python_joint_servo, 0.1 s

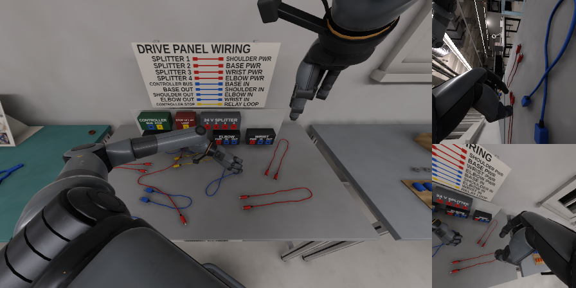R joints 117 55 -66 102 -89 96 -106, 438 26 444, 0 0 -100, 100 0 0, 16, tips 17 24 124, 26 69 125, 6 44 75, -13 40 67. L joints 21 68 -35 106 134 -46 -129, 528 154 61, 58 -50 -64, 47 85 -24, 15, tips 17 -24 123, 25 -68 125, 6 -44 75, -13 -40 66. Torso joints 688. Base. Head 30 44. Camera 122 41 597, 63 35 -70, 49 -87 0
right.servo_j([2.034, 0.952, -1.153, 1.781, -1.561, 1.677, -1.855])
right.gripper.move(0.016)
right.move_thumb(0.017, 0.024, 0.124)
right.move_index(0.026, 0.069, 0.125)
right.move_middle(0.006, 0.044, 0.075)
right.move_ring(-0.013, 0.040, 0.067)
left.servo_j([0.366, 1.182, -0.603, 1.852, 2.332, -0.800, -2.259])
left.gripper.move(0.015)
left.move_thumb(0.017, -0.024, 0.123)
left.move_index(0.025, -0.068, 0.125)
left.move_middle(0.006, -0.044, 0.075)
left.move_ring(-0.013, -0.040, 0.066)
torso.move(0.688)
base.move(0.000, 0.000, 0.000)
head.move(0.516, 0.769)

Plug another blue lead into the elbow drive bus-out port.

right.move_index(0.025, 0.069, 0.125)
left.servo_j([0.380, 1.174, -0.606, 1.844, 2.318, -0.820, -2.274])
left.move_index(0.026, -0.068, 0.125)
left.move_middle(0.006, -0.044, 0.074)
